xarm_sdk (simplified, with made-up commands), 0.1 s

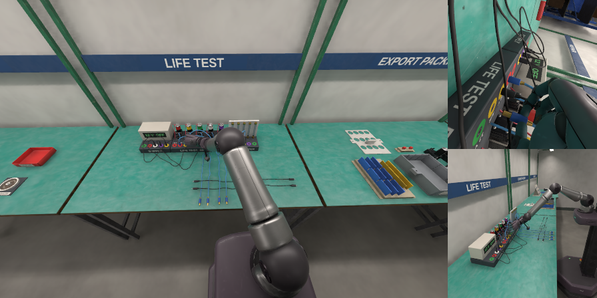R 752 355 90, 88 19 -43, -19 98 5, 1, tips 18 36 105, 19 58 107, 7 46 62, -10 43 56, -22 42 50. Base. Camera 22 153 786, 67 -2 -74, -3 -100 0
arm.set_servo_cartesian([752.4, 355.3, 89.7, 172.8, 64.6, -175.6])
arm.set_gripper_position(7)
arm.move_thumb(18.2, 35.8, 105.4)
arm.move_index(19.4, 57.7, 107.5)
arm.move_middle(6.6, 45.6, 62.4)
arm.move_ring(-10.2, 43.3, 56.1)
arm.move_little(-22.0, 42.0, 50.5)
base.move(0.0, 0.0, 0.0)

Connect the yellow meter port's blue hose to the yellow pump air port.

arm.set_servo_cartesian([746.3, 353.4, 86.5, 172.8, 64.6, -175.6])
arm.set_gripper_position(0)
arm.move_thumb(19.1, 44.7, 101.2)
arm.move_index(20.5, 48.8, 102.9)
arm.move_middle(6.6, 45.6, 62.5)
arm.move_ring(-10.7, 43.2, 55.4)
arm.move_little(-21.5, 41.9, 50.5)
